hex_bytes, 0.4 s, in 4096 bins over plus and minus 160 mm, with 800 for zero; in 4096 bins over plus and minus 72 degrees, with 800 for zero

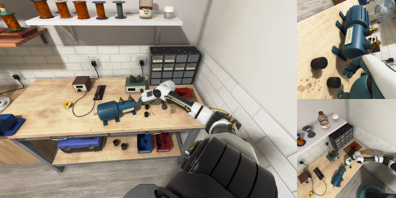R 1 595 595, -3 91 42, -100 0 -5, 36, tips 15 22 124, 24 72 125, 6 73 125, -10 41 66, -21 39 59. Base. Head -46 42. Camera 1465, 1 68 73, 100 -2 0

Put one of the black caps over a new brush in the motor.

89C7FF911800800800A03800800800800800800800800800800800800800800800800800800800800
